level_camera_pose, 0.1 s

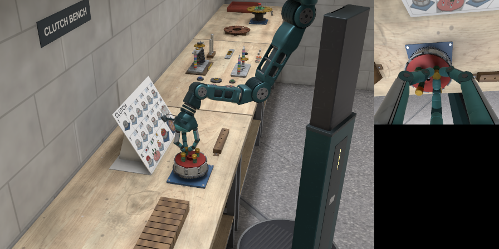R -19 939 1554, 0 100 0, 76 0 65, 13, tips 0 -15 152, 13 7 152, -13 8 152. Base. Camera 1905, -1 47 88, 100 2 0
R495735639500600500576500565013t500500500i500500500m500500500 B500500500

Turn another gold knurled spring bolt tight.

R495735638500600499577500564014t500523487i472483479m527484480
